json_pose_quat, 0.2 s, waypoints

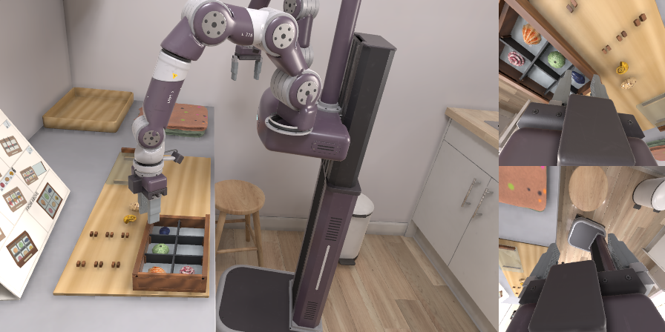R 236 -378 1076, 0 0 -100, -83 -56 0, 94. L 380 387 903, 0 1 -100, 71 -71 -1, 38. Base. Camera 118 1144 1488, 3 -88 -47, -99 -10 12
{"right": {"position": [0.236, -0.378, 1.076], "rotation": [0.001, -0.884, 0.468, -0.001], "gripper": 0.094}, "left": {"position": [0.380, 0.387, 0.903], "rotation": [0.006, -0.924, -0.383, -0.002], "gripper": 0.038}, "base": [0.000, 0.000, 0.000]}

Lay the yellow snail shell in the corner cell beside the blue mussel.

{"right": {"rotation": [0.001, -0.886, 0.464, 0.001]}, "left": {"position": [0.426, 0.350, 0.898], "rotation": [-0.003, -0.871, -0.492, -0.003]}}
